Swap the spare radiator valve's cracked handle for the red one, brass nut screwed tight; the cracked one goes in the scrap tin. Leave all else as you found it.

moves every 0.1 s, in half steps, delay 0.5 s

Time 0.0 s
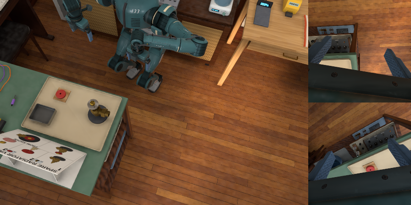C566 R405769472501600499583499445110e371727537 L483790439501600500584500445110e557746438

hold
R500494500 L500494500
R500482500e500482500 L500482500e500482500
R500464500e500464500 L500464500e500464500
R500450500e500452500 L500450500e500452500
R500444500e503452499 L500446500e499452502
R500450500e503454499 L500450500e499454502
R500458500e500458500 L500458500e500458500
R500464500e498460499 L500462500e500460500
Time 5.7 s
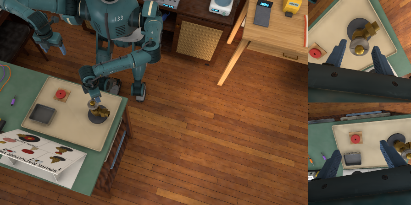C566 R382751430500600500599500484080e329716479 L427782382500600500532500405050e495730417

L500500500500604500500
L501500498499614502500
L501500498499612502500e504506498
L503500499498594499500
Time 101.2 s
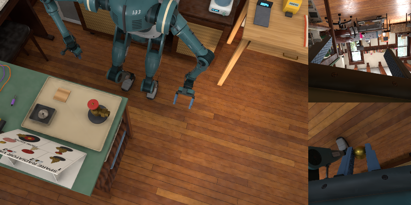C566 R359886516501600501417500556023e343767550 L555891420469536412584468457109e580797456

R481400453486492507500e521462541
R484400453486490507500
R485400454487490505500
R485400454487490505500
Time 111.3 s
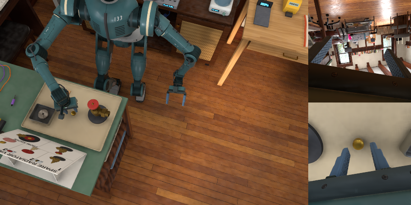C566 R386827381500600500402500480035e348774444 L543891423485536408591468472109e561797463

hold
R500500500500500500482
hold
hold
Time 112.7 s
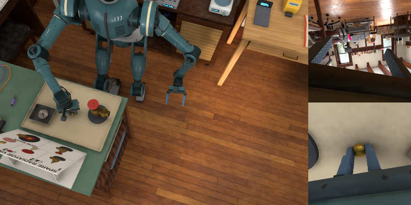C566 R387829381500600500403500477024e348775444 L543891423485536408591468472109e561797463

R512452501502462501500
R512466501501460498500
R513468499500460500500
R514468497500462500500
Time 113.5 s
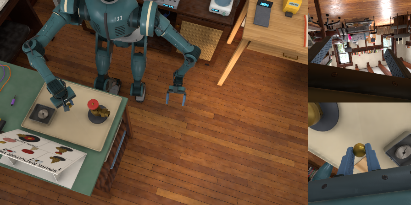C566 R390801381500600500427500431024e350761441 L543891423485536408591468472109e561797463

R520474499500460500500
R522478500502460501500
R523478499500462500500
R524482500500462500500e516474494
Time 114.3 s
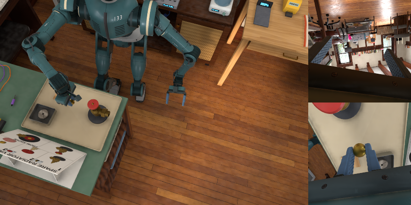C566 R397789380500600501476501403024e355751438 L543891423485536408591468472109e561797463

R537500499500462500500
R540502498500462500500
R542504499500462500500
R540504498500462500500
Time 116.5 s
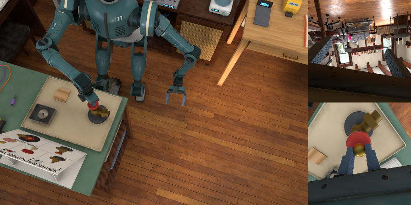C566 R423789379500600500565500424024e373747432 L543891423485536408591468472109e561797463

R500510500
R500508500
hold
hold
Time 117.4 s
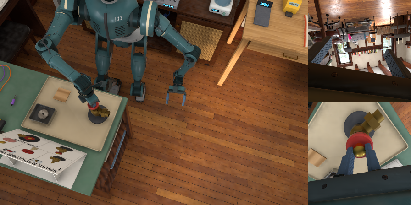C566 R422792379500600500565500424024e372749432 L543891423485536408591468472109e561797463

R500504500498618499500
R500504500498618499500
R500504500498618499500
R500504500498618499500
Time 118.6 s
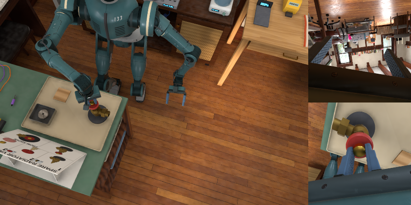C566 R423792380500600501401500489024e372749432 L543891423485536408591468472109e561797463

R501504498498616499500
R501504498498618499500e501508498
R501504498498616499500
R501504498498604499500
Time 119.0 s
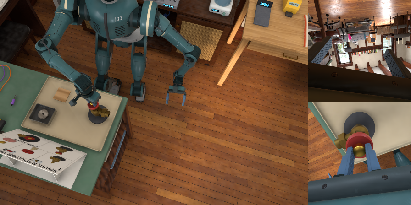C566 R423792380500600500432500574024e372749432 L543891423485536408591468472109e561797463

R500504500498588499500
R500502500498554499500
hold
hold
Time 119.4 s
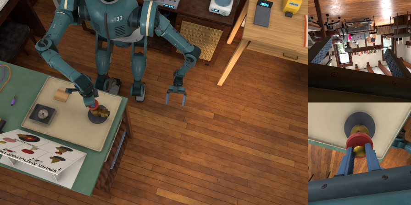C566 R423792379500600500508500600024e372750432 L543891423485536408591468472109e561797463

hold
R500504500500484500510
R500502500500464500508
R500502500500430500500
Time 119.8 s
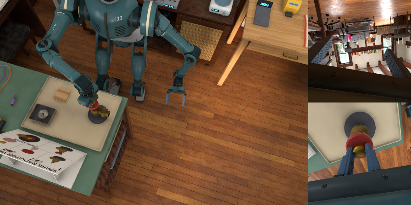C566 R423792379500600500548500588024e372750432 L543891423485536408591468472109e561797463

R500498500500402500500
R500500500500388500500
R498500499499384502500
R498500499499384502500
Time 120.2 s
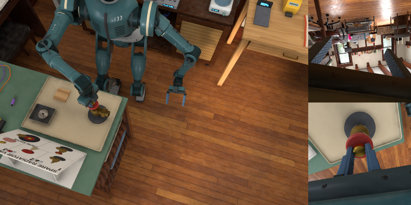C566 R423792380500600501541499591031e372750432 L543891423485536408591468472109e561797463

R500498500502384501500
R500498500502384501500
R500500500500384500500
R500500500500384500500
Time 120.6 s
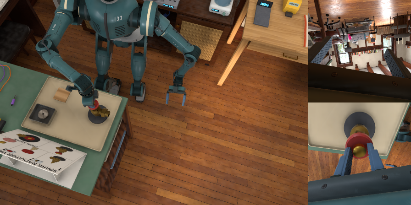C566 R423792380500600500463500593032e372750432 L543891423485536408591468472109e561797463

R500500500502384501500
R500500500502384501500
R500500500502384501500
R500498500500384500500
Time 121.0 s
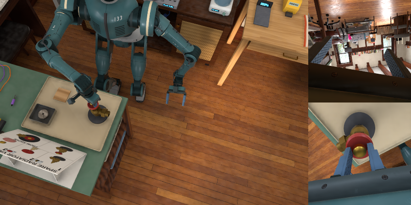C566 R423792379500600500406500535032e372749432 L543891423485536408591468472109e561797463

R500498500500384500500
R500500500502384501500
R500500500502384501500
R501500498502384501500
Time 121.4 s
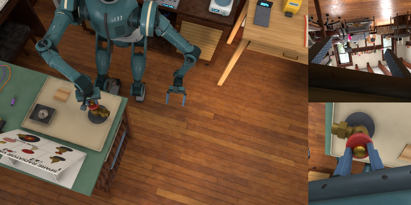C566 R423792380500600500407500464032e372749432 L543891423485536408591468472109e561797463

R500498500500384500500
R500500500502384501500
R500500500502384501500
R500500500502384501500
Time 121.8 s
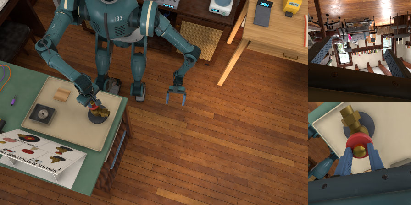C566 R423792380500600500474500403032e372749432 L543891423485536408591468472109e561797463

R500498500502384501500
R500498500502384501500
R500500500502384501500
R500500500502384501500
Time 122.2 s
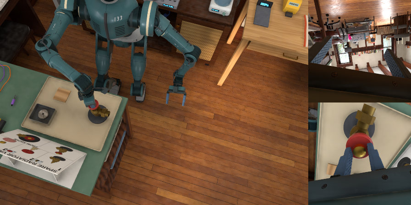C566 R423792379500600500545500411032e372749432 L543891423485536408591468472109e561797463

R500500500500388500500
R500500500501414498500
R500500500502444501500
R500500500502474501500
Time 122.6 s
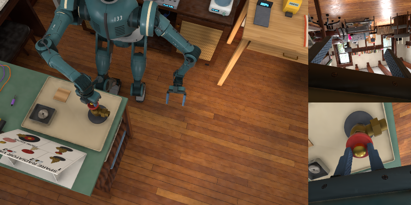C566 R423792379500600500599500484032e372749432 L543891423485536408591468472109e561797463

R500500500500492500500
R500500500
R500500500500500500500
hold
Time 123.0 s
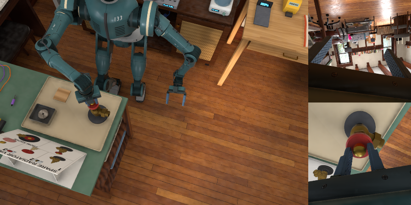C566 R423792379500600500591500541032e372749432 L543891423485536408591468472109e561797463

R500500500500502500486
R500500500500516500500
R500500500500536500500
R500500500498568499500
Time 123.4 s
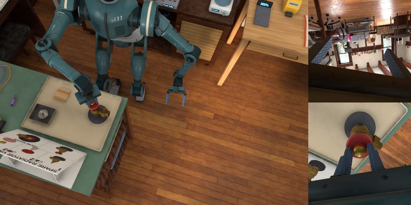C566 R423792379500600500588500548032e372749432 L543891423485536408591468472109e561797463

R500500500498598499500
R500500500498614499500
R500500500500616500490
R500500500498616499500
R500500500498616499500
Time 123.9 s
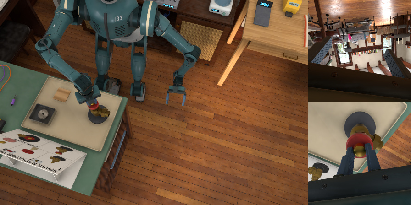C566 R423792379500600500595500532024e372749432 L543891423485536408591468472109e561797463

R500500500498616499500
R500500500498616499500
R500500500498616499500
R500500500498616499500e497508501
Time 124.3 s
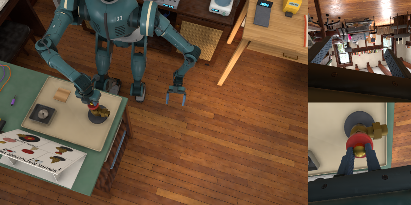C566 R423792379500600500584500445024e372748433 L543891423485536408591468472109e561797463

R501500498497616501500
R501500498496616499500
R501500498496616499500
R501500498497616501500
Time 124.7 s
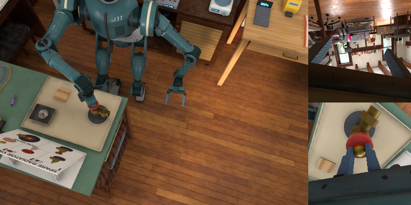C566 R423792379500600501526501403024e372748432 L543891423485536408591468472109e561797463

R501500498497616501500
R501500498497616501500
R501500498497616501500
R501500498497616501500
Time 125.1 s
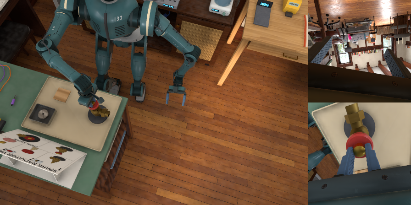C566 R423792380500600501446501416024e372749432 L543891423485536408591468472109e561797463

R501500498497616501500
R500500500497616501500
R500500500497618501500
R500500500498618499500
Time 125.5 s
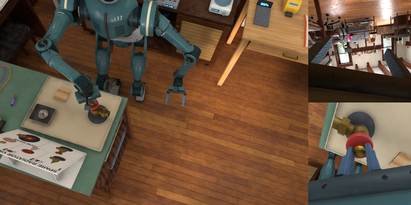C566 R423792380500600501401500484024e372749432 L543891423485536408591468472109e561797463

R501500498498616499500
R500500500498616499500
R500500500498616499500
R500500500498612499500
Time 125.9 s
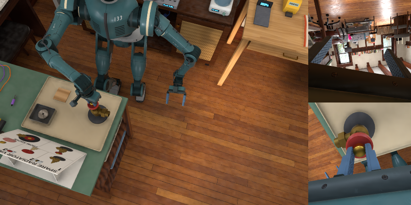C566 R423792380500600500421500562024e372749432 L543891423485536408591468472109e561797463

R500500500497586501500
R500500500497554501500
R500500500497526501500
hold
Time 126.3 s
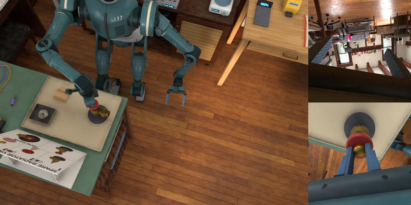C566 R423792380500600501493499600024e372749432 L543891423485536408591468472109e561797463

hold
R500500500500484500510
R500500500500464500508
R500500500499430502500
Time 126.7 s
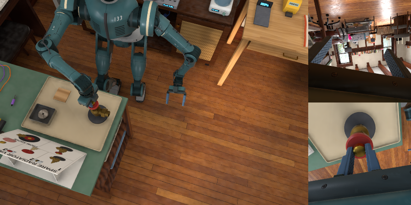C566 R423792379500600501546499589024e372749432 L543891423485536408591468472109e561797463

R500500500499402502500
R500500500500388500500
R498500499500384500500
R498500499502384501500
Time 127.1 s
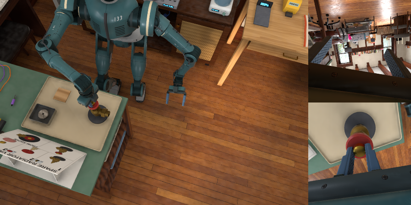C566 R423792380500600501537499593032e372749432 L543891423485536408591468472109e561797463

R500500500502384501500
R502500501502384501500
R500500500500384500500
R500500500500384500500
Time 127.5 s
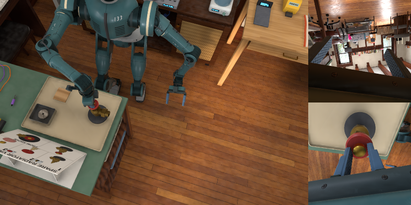C566 R423792380500600500463500593032e372749432 L543891423485536408591468472109e561797463

R500500500502384501500
R500500500502384501500
R500500500502384501500
R500500500500384500500
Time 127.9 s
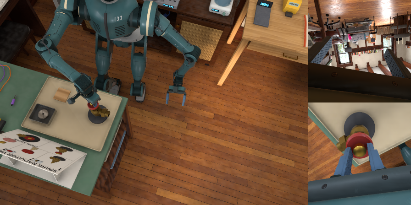C566 R423792380500600500410500545032e372749432 L543891423485536408591468472109e561797463

R500500500500384500500
R498500499502384501500
R500500500502384501500
R500500500502384501500
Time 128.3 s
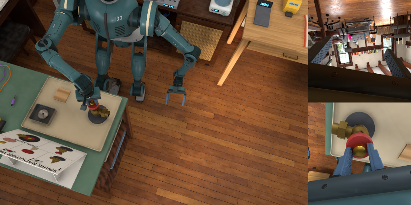C566 R423792380500600500407500464032e372749432 L543891423485536408591468472109e561797463

R500500500500384500500
R500500500502384501500
R500500500502384501500
R500500500502384501500
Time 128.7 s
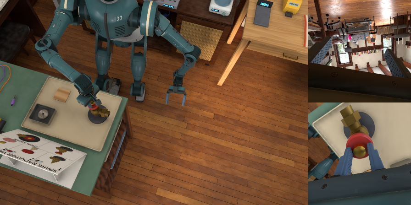C566 R423792379500600500464500407032e372749432 L543891423485536408591468472109e561797463

R500500500500384500500
R500500500502384501500
R500500500502384501500
R500500500502382501500
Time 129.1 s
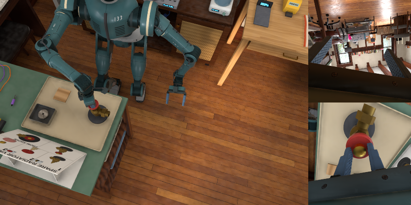C566 R423792380500600500554500416032e372749432 L543891423485536408591468472109e561797463

R500500500500388500500
R500500500500414500500
R500500500502446501500
R500500500502474501500
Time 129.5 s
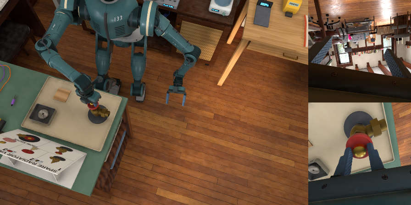C566 R423792380500600500596500474032e372749432 L543891423485536408591468472109e561797463

R500500500500490500500
hold
hold
R500500500500518500486
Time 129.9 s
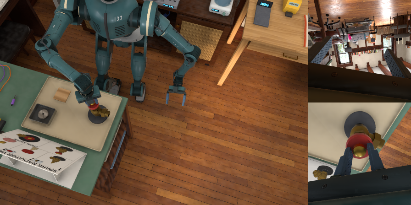C566 R423792380500600500591500542032e372749433 L543891423485536408591468472109e561797463

R500500500500538500500
R500500500500570500500
R500500500498598499500
R500500500498614499500
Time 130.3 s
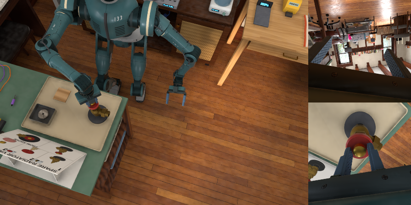C566 R423792380500600500587500549032e372749433 L543891423485536408591468472109e561797463

R500500500498616499500
R500500500500616500490
R500500500498616499500
R500500500498616499500
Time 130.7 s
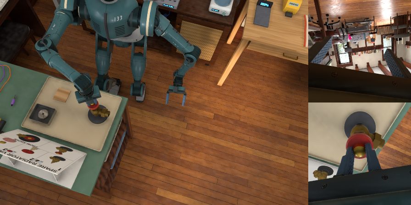C566 R423792379500600500600500504024e372749433 L543891423485536408591468472109e561797463

R500500500498616499500e501508498
R500500500498616499500
R500500500498616499500
R500500500496616499500
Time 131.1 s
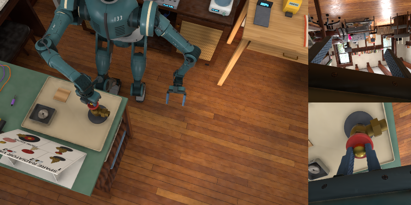C566 R423792380500600500570500429024e372748433 L543891423485536408591468472109e561797463

R500500500496616499500
R500500500497616501500
R500500500497616501500
R500500500497616501500
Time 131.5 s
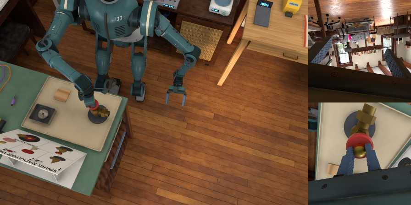C566 R423792380500600501495501400024e372749432 L543891423485536408591468472109e561797463

R500500500497618501500
R500500500497616501500
R500500500497616501500
R500500500498616499500
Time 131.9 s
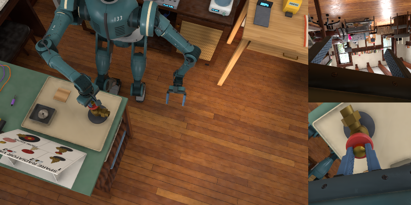C566 R423792380500600501423500437024e372749432 L543891423485536408591468472109e561797463

R500500500498618499500
R500500500498616499500
R500500500498616499500
R500500500498616499500
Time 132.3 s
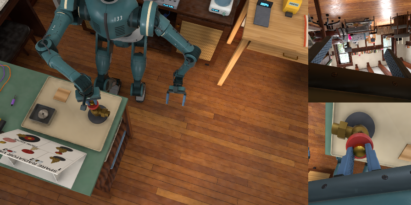C566 R423792379500600500401500515024e372749432 L543891423485536408591468472109e561797463

R500500500498616499500
R500500500497616498500
R500500500496612499500
R500500500497586501500
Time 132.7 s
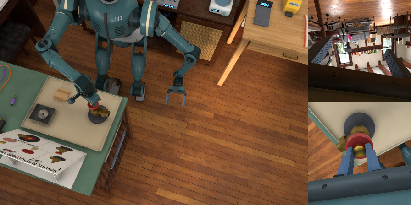C566 R423792380500600500444499583024e372749432 L543891423485536408591468472109e561797463

R500500500498556499500
R500500500498528499500
hold
hold
